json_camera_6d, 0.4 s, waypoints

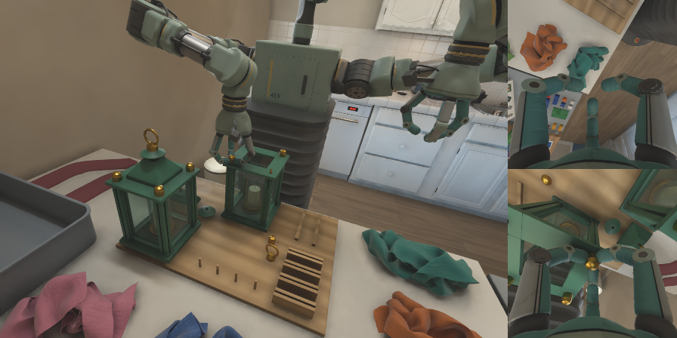R -62 -19 674, -9 86 50, -91 -28 30, 15, tips 0 -16 132, 14 7 133, -13 8 132. L 368 -67 525, -9 86 50, -57 -46 68, 29, tips 0 23 133, 19 -11 133, -20 -11 133. Base. Camera 530, 9 -86 -50
{"right": {"position": [-0.062, -0.019, 0.674], "rotation": [-0.401, 0.430, -0.809, -0.911, -0.276, 0.305], "gripper": 0.015, "thumb": [0.000, -0.016, 0.132], "index": [0.014, 0.007, 0.133], "middle": [-0.013, 0.008, 0.132]}, "left": {"position": [0.368, -0.067, 0.525], "rotation": [-0.819, 0.222, -0.530, -0.567, -0.459, 0.684], "gripper": 0.029, "thumb": [0.000, 0.023, 0.133], "index": [0.019, -0.011, 0.133], "middle": [-0.020, -0.011, 0.133]}, "base": [0.000, 0.000, 0.000]}

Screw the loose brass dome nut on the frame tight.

{"right": {"position": [-0.061, -0.020, 0.673], "rotation": [-0.982, 0.000, -0.188, -0.162, -0.511, 0.844], "gripper": 0.000, "thumb": [0.000, -0.012, 0.130], "index": [0.006, 0.003, 0.127], "middle": [-0.006, 0.003, 0.127]}, "left": {"position": [0.368, -0.067, 0.525], "rotation": [-0.819, 0.222, -0.530, -0.567, -0.459, 0.684], "gripper": 0.029, "thumb": [0.000, 0.023, 0.133], "index": [0.019, -0.011, 0.133], "middle": [-0.020, -0.011, 0.133]}, "base": [0.000, 0.000, 0.000]}
